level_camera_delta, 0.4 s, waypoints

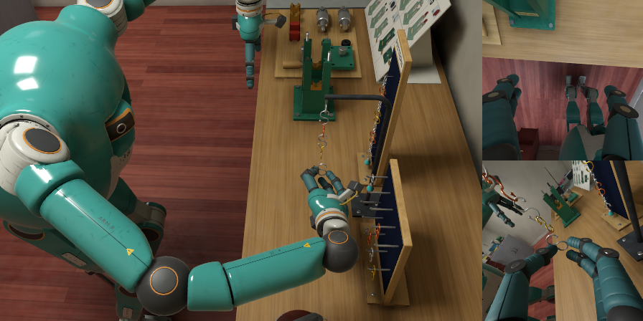R 128 785 651, 0 27 96, 76 62 -18, 13, tips 0 -16 146, 12 15 147, -12 13 147. L -14 712 963, 0 100 0, -7 0 -100, 126, tips 0 75 145, 12 -74 147, -12 -74 147. Base. Camera 940, -4 74 67, 100 6 0

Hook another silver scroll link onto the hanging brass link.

R485498521500499500498t500502499i500498500m500500500 B500500500
